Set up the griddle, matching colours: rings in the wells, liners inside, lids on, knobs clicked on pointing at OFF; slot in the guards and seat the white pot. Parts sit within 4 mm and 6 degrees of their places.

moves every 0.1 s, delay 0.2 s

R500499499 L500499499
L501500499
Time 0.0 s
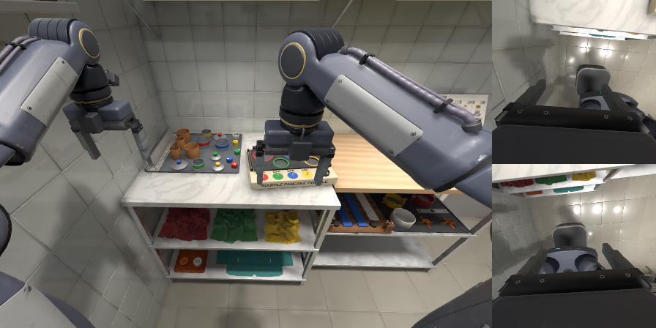C538 R521574327500600500600500498110e566540268 L424571346500600500600500498110e424543274 E501538

R501497499e500497500 Le499497499
R501493499e500493500 Le499493497
R501489498e500490500 Le499489495
R500487498e500488500 Le498487495
R500485499e500485500 Le498484494
R500483499e500482500 L500500499e498482494
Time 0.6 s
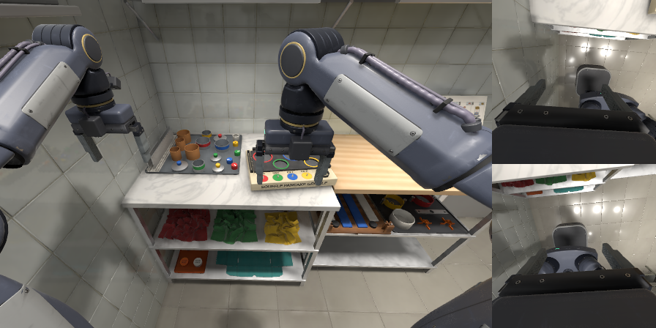C538 R521573327500600500600500498110e566540268 L424574346500600500600500498110e424543273 E501538

R501481499e500481500 Le498480494
R501479499e500479500 Le498479494
R501478499e500479501 Le498478495
R500478499e500479501 Le498478495
R500477499e500478501 Le498478496
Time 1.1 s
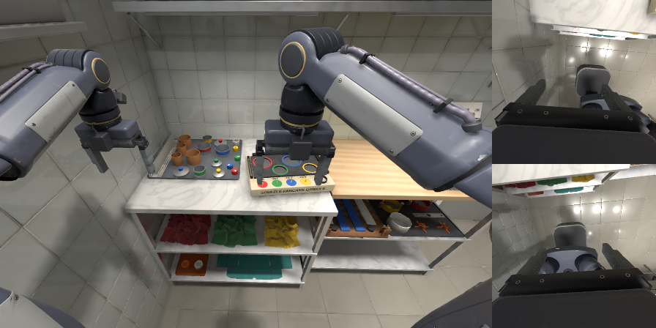C538 R521573327500600500600500498110e566540268 L424583346500600500600500498110e423543270 E501538

R500477499e500478500 Le498478497
R501478499e500478500 Le499478497
R501480499e500479499 Le499479498
R501481498e500480499 Le499480499
R500484498e500483500 Le499483499
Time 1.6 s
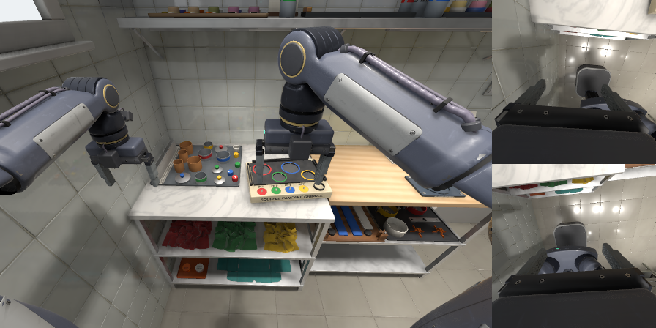C538 R521573327500600500600500498110e566539269 L424593346500600500600500498110e422542268 E501538

R500487499e500487501 L500498499e500487500
R501489499e500490501 Le500490500
R501492499e500493500
R501495499
hold
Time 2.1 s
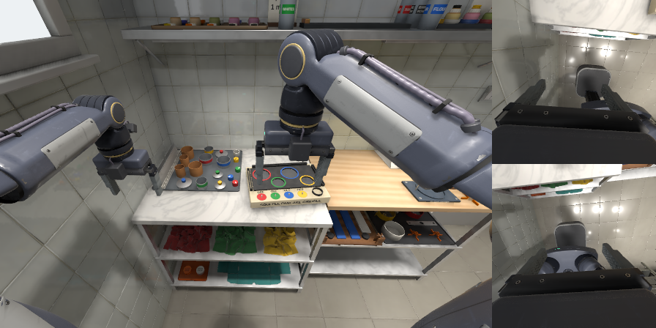C538 R521574327500600500600500498110e566540268 L424602346500600500600500498110e421543267 E501538

hold
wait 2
B501502496
B503505488
B506508479
B508511471
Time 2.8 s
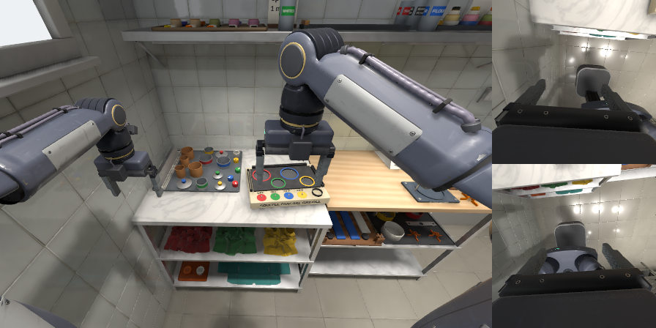C538 R521574327500600500600500498110e566540269 L424603346500600500600500498110e421543267 E501538

R500499499 B511515463
B513518455
B516520447
B517522441
B519525435
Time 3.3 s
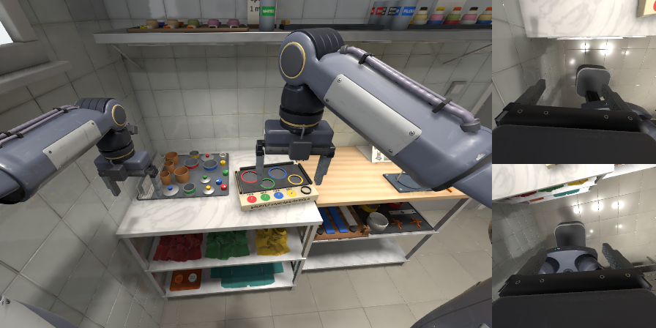C538 R521573327500600500600500498110e566540269 L424603346500600500600500498110e421543268 E501538

B521527429
B523529425
B524531419
B524531417
B526532413
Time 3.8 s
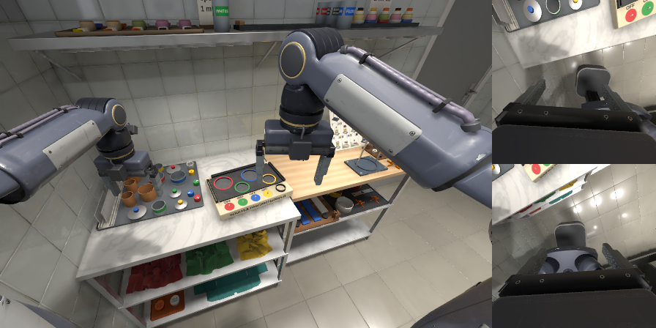C538 R521573327500600500600500498110e566540269 L424603346500600500600500498110e421543268 E501538

B526532415
B527534411
B526533413
L501499498 B526532414
B526532416
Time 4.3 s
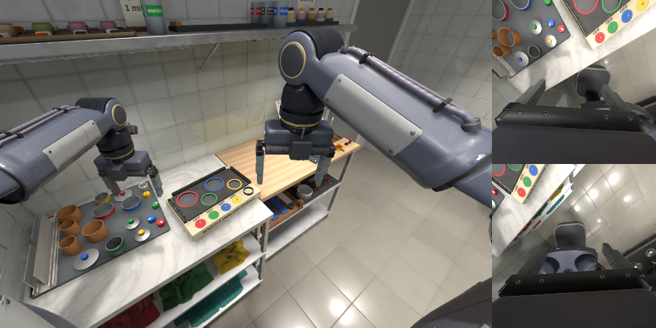C538 R521573327500600500600500498110e566540269 L424603346500600500600500498110e421543268 E501538

B524531419
B522529424
B521527428
B519524436
B517522442
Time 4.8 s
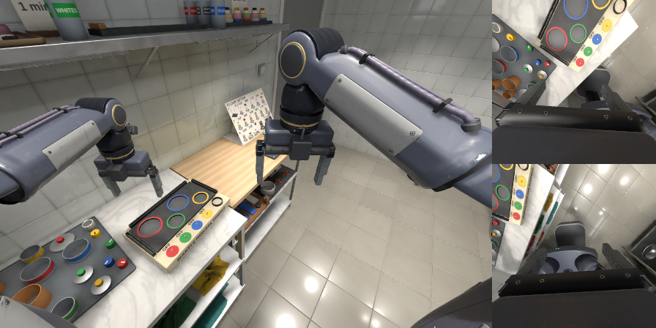C538 R521573327500600500600500498110e566540268 L424603346500600500600500498110e422543267 E501538

B516520447
B513518454
B511515463
B508511472
B506508481
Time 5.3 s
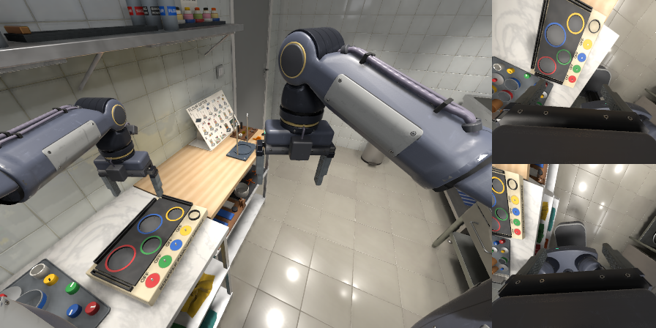C538 R521573327500600500600500498110e566540268 L424603346500600500600500498110e422543267 E501538

B503504489
hold
hold
hold
hold
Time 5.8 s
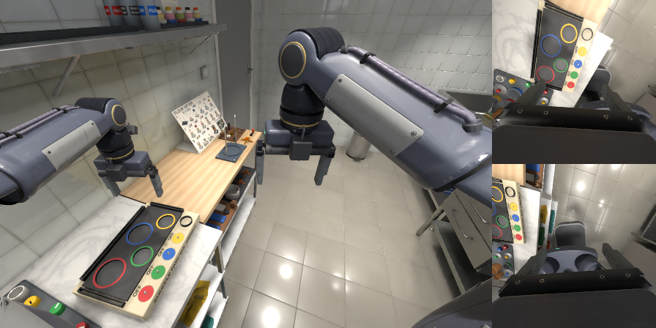C538 R521573327500600500600500498110e566540268 L424603345500600500600500498110e422543267 E501538

hold
E506501
E525505
E555512
E589520
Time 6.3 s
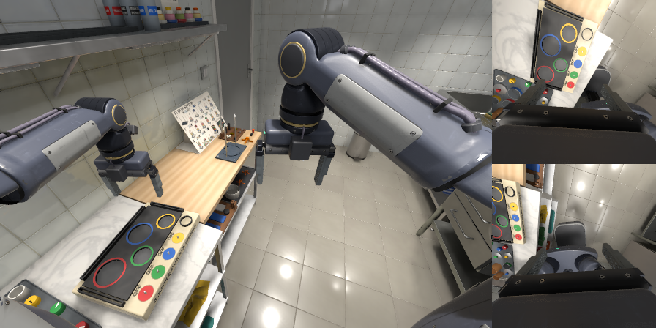C538 R521573327500600500600500498110e566540268 L424603346500600500600500498110e421543267 E501538

E620526
E641530
E650532
E648532
E633529
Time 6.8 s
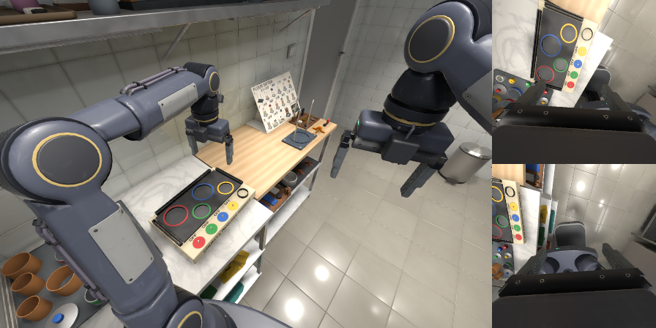C543 R562571308500600500589500455110e577538236 L482601367500600500589500455110e446541298 E527543

E607523
E572516
hold
hold
hold
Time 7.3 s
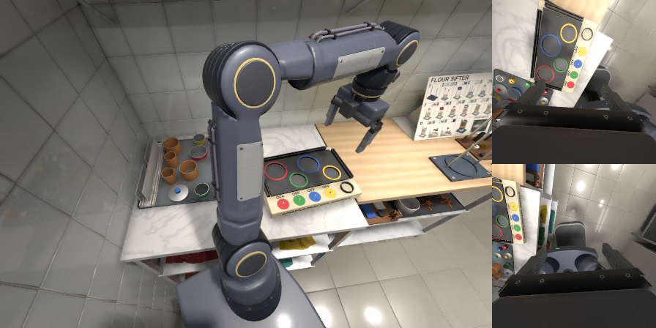C552 R597568255500600500543500410110e565535188 L570598350500600500543500410110e499538317 E565551

hold
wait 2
L498500499500500500481
L494502502
L488506507
L478512513500498500500
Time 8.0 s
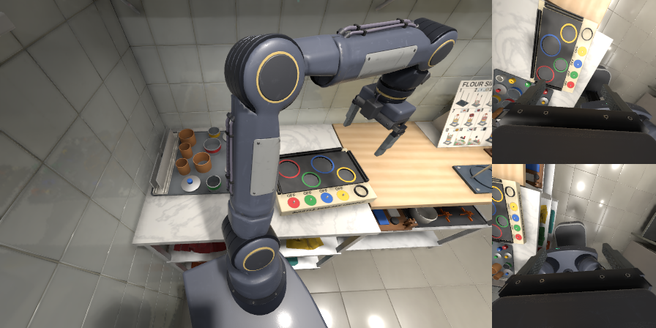C552 R598568250500600500538500407110e562535185 L577598346500600500538500407110e504537317 E568552

L469518519500496500500
L463522523500493500500
L460524525500491500500
L457525526500490500500
L458525526501491500500
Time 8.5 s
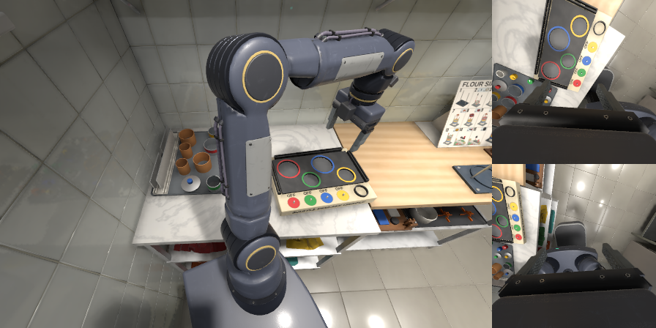C552 R598568250500600500538500407110e562535185 L565605354500600500543500410091e497537316 E568552

L458525527501490500500
L458525527500490500500
L459524526500490500500
L459525526501490500500
L458524526501490500500
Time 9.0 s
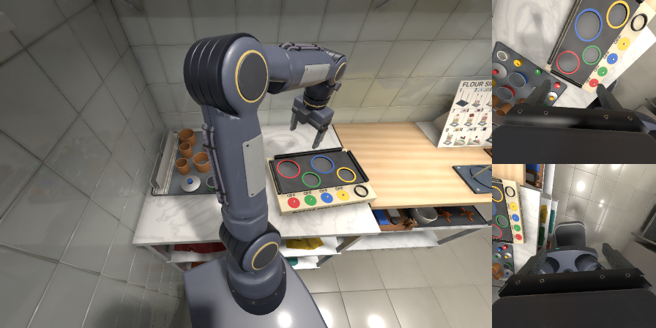C552 R598568250500600500538500407110e563535185 L543619368500600500558499419091e492537314 E568552

L457525526500490500500
L457526526500490500500
L459526526501490500500
L458527527501490501500
L458527526501490501500
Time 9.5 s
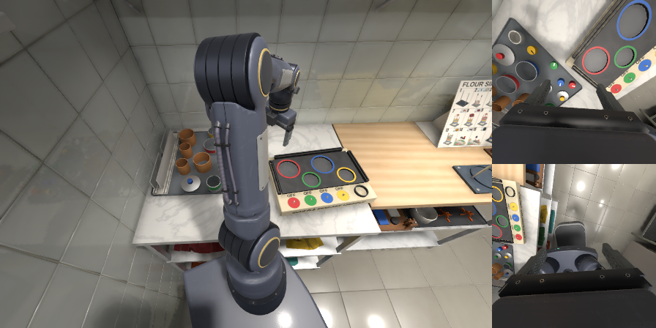C552 R598568250500600500538500407110e563535185 L524631380501600499570499429091e495538318 E568552

L459528526500490500500
L460529525500490500500
L462531524501490500500
L463532523501491500500
L468533519501493500500
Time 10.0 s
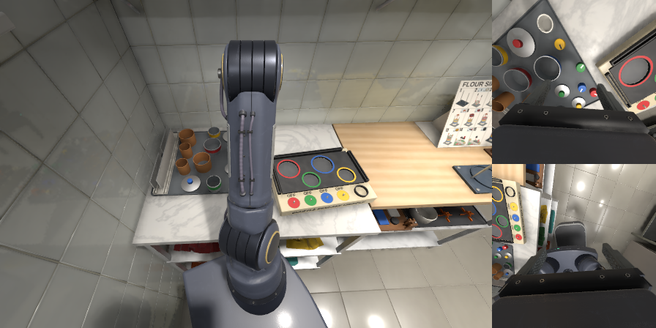C552 R598568250500600500538500407110e563535185 L501647396500600499583499444091e501545331 E568552

L475531515501495500500
L484525509
L492516503
L498507500
hold
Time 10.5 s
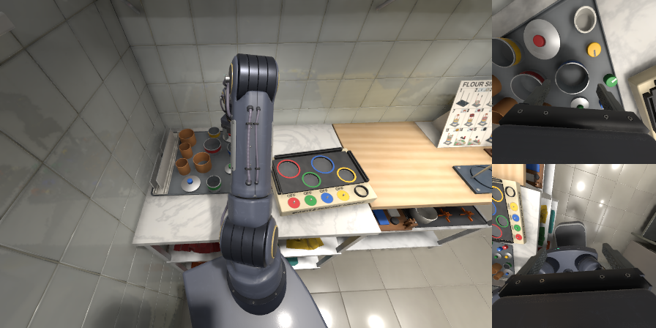C552 R598568250500600500538500407110e563535185 L487663405500600500589500454091e501556345 E568552

L500499499500500500500
hold
hold
L499503499
L499509499
L500516499
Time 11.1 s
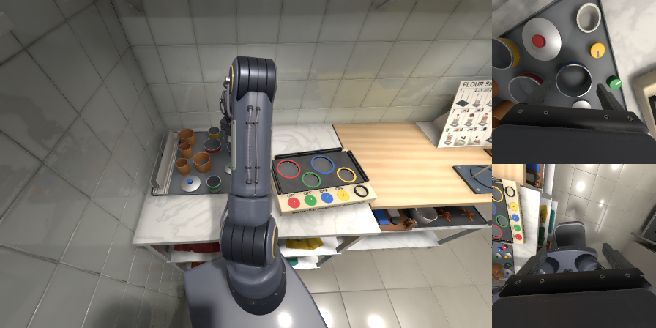C552 R598568250500600500538500407110e563535185 L486666405500600500589500454091e501557346 E568552

L500520499
L500517499
L500512498
hold
L499501499
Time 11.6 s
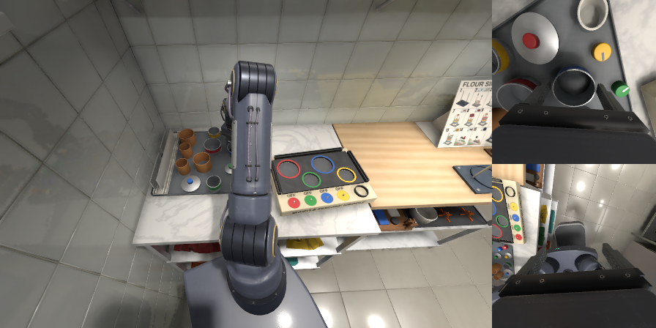C552 R598568250500600500538500407110e563535185 L486674405500600500589500454091e502562350 E568552

L499499499
L499499499500500500484
L500499499
hold
hold
hold
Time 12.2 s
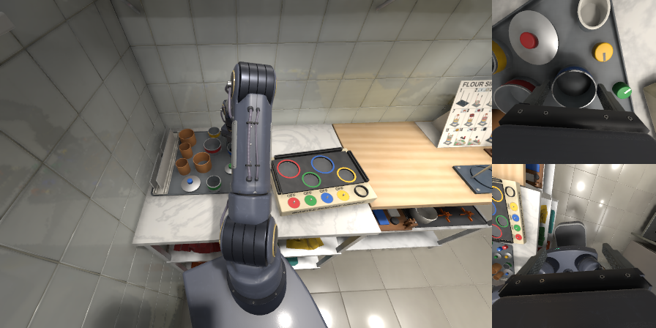C552 R598568250500600500538500407110e563535185 L486675405500600500589500454088e502562351 E568552

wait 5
L499498498
hold
hold
hold
L500491498
L501482498
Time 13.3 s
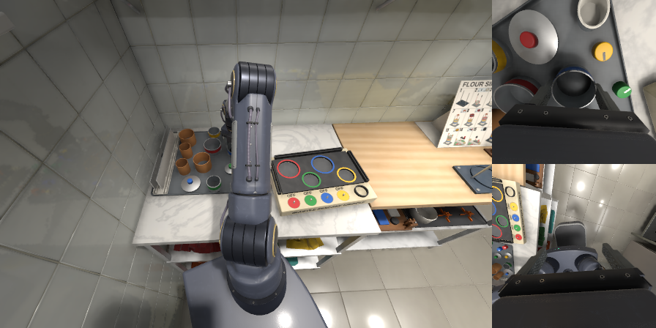C552 R598568250500600500538500407110e563535185 L486675405500600500589500454078e502562351 E568552

L507470496
L516463494
L530462490
L541468487
L549476484
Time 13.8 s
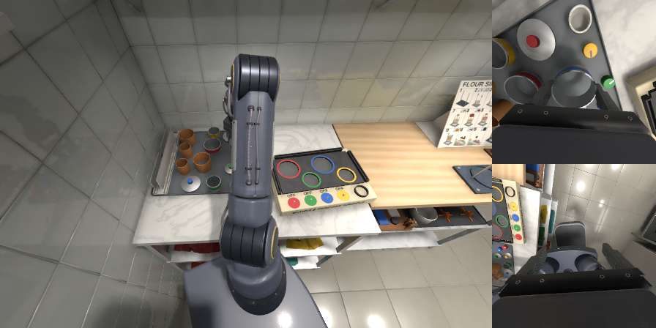C552 R598568250500600500538500407110e563535184 L489665404500600500589500454078e502556345 E568552

L553483483
L553490482
L554492483
L555495482
L556496482
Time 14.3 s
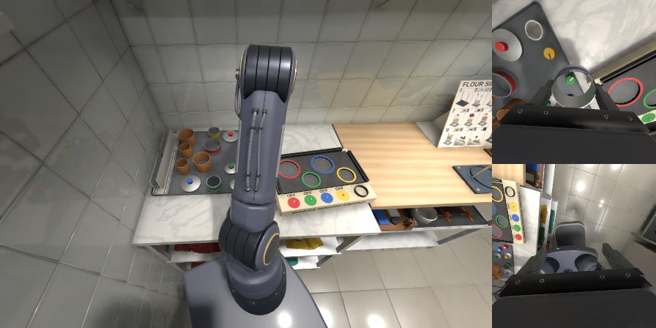C552 R598568250500600500538500407110e563535185 L517653396500600500589500454078e507548335 E568552

L555499482
L555499482
L554500482
L555501482
L555502483
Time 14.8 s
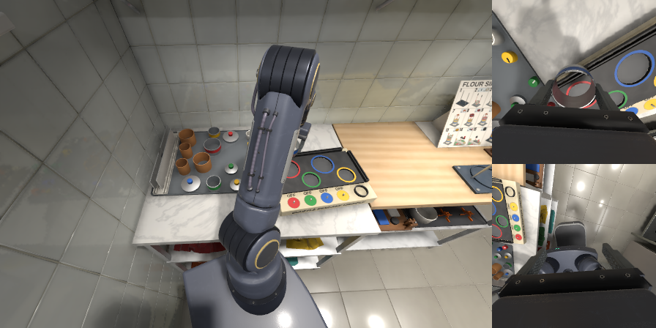C552 R598568250500600500538500407110e562535185 L545653388500600500589500454078e516547331 E568552

L553504483
L548506484
L542508486
L529509490
L516509494
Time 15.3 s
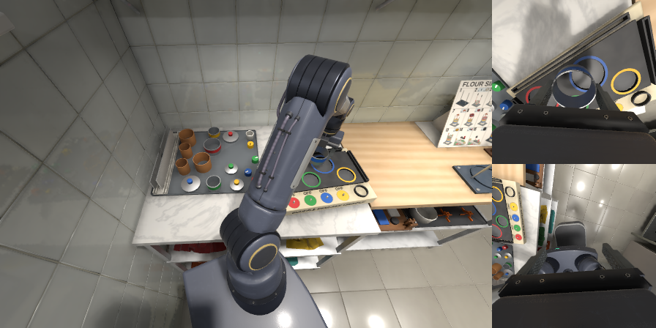C552 R598568250500600500538500407110e562535185 L572655380500600500589500454078e530551330 E568552

L505505498
L501501499
hold
hold
L499500499
L499503499
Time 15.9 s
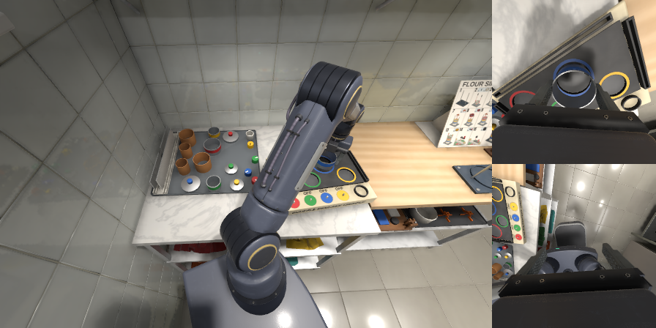C552 R598568250500600500538500407110e562535185 L579658378500600500589500454078e536554331 E568552

L499505499
L499505499
L499505499
L499505499
L499505499
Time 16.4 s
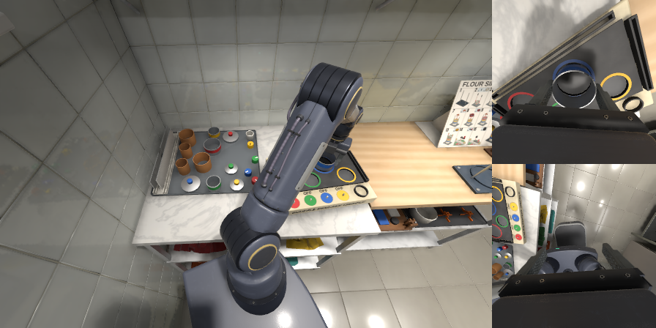C552 R598568250500600500538500407110e562535185 L579661378500600500589500454078e536555331 E568552

L499505499
L500505499
L500504499
hold
hold
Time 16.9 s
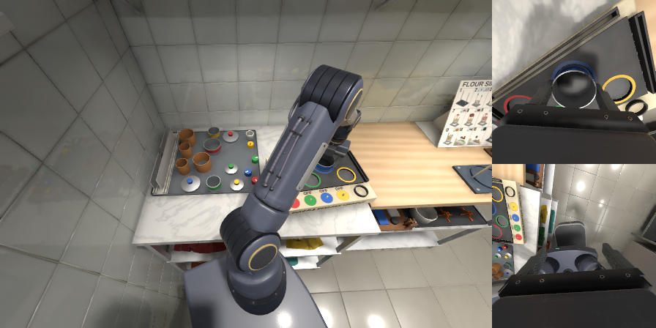C552 R598568250500600500538500407110e562535185 L579664378500600500589500454078e537556332 E568552

L499499499500500500511
hold
hold
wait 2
L500493499
L499484499500500500479
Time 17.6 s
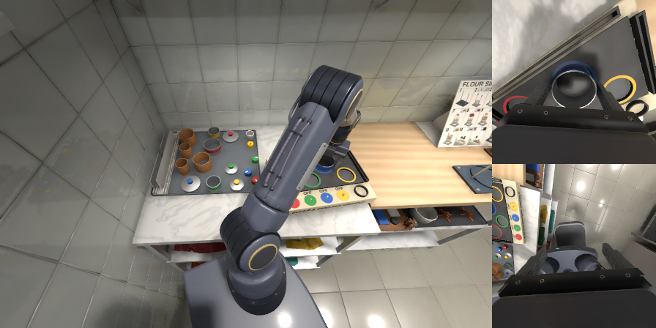C552 R598568250500600500538500407110e562535185 L579664378500600500589500454089e537556332 E568552

L497471499
L491461498
L474469495
L456482491500499500500
L445494490
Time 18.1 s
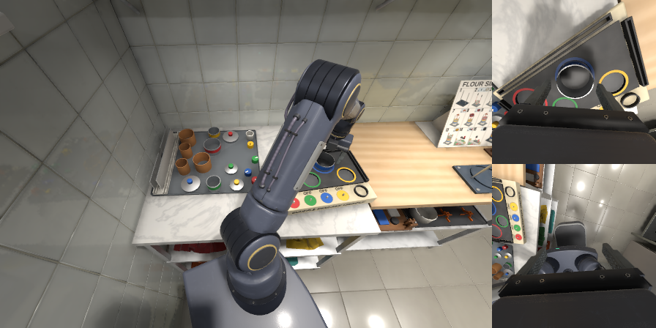C552 R598568250500600500538500407110e562535185 L577654378500600500589500454089e533551329 E568552

L442497489500498500500
L442499490
L444499489500498500500
L443499490
L442499489500498501500
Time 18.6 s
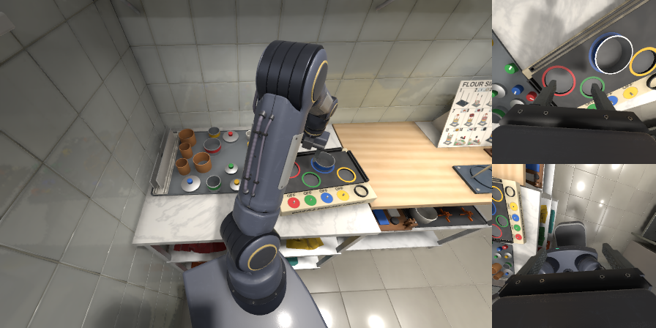C552 R598568250500600500538500407110e562535185 L554649373501600500590500456068e514542324 E568552

L442499489
L443500489500498500500
L443500489500498500500
L442501489
L443501490499499501500
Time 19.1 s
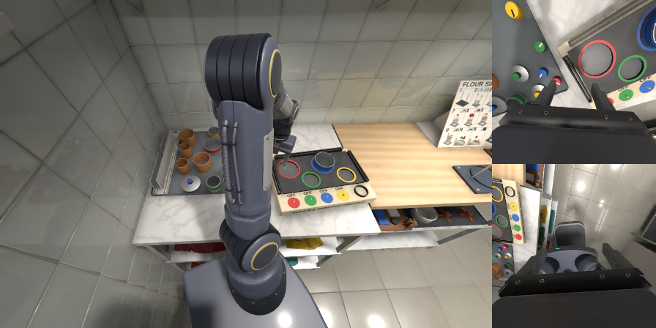C552 R598568250500600500538500407110e563535185 L522649368501600500591500458068e496537317 E568552

L442503490500498501500
L444505490500498500500
L443507489500498500500
L444511490
L446516490500498501500
